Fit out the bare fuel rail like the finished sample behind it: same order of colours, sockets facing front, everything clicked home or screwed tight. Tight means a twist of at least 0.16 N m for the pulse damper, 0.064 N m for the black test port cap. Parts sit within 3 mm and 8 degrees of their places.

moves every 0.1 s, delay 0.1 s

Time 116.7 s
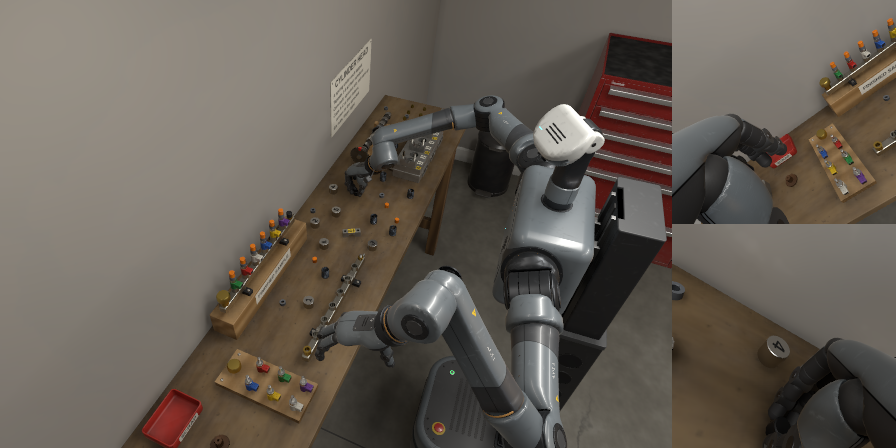C545 R516796589500600500424500565009t517530623i524557624m506556624r487540565e617716585 L507704372500600501593500463096t517513622i529394623m506393625r482393621e583724339

Rt502520494i499490497m500492496r500500497
R500498500t502519494m500491496r500500497
R500484499i499490496r500500497
R499468495500498500500t502516495i499491496m500492496r500500497
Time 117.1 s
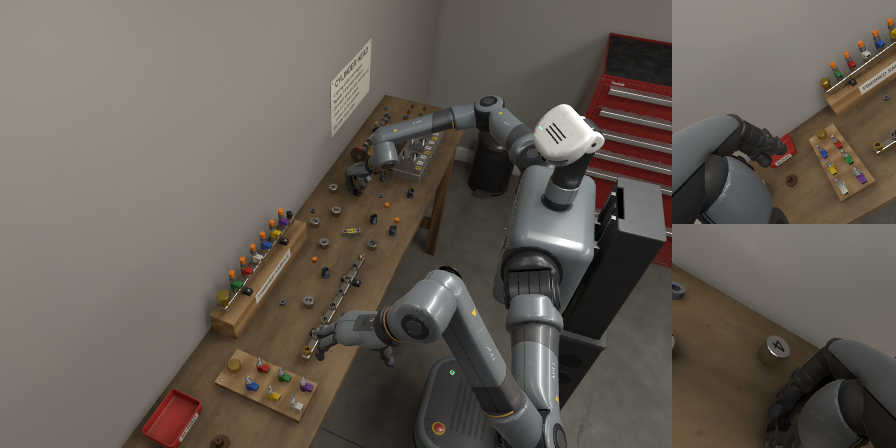C545 R516795589501600500424501565008t517532623i524557625m506556625r487540561e617716585 L507704372500600501593500463096t517513622i529394623m506393625r482393621e583724339

R500464481500492500500
R501470466500486500500t502513496i499493497m500494497r500501498
R501481456499484500500r500501498
R502492450499483500500t502515495i499492497m500493496
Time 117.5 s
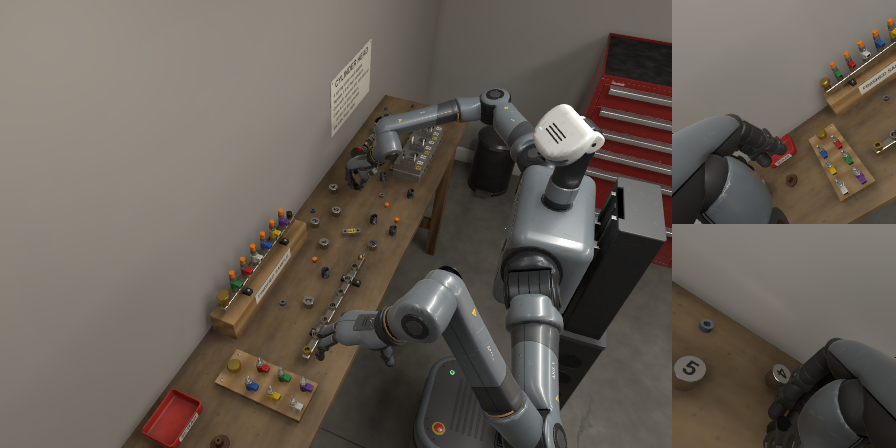C545 R516782579500600501415500553009t517531623i524557625m506556624r487541558e620711586 L507704372500600501593500463096t517513622i529394623m506393625r482393621e583724339

R501497448500483500500t501513496i499492498m500494497r500501499
R501497447500483500500
R502497448500483500500r500501499
R502498447499483500500
